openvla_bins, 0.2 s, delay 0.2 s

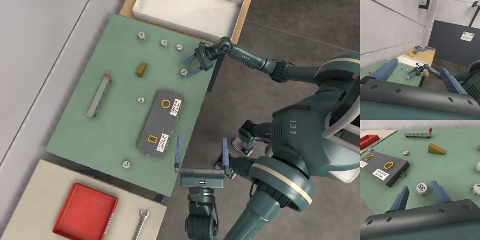R 40 -261 1052, -79 40 46, -34 -92 22, 59. L 59 59 567, 5 -95 30, 100 5 1, 110. Base. Camera 1027, 0 -23 -97

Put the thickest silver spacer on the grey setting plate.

121 133 141 127 127 129 136 128 128 128 128 128 128 255 128 128 128
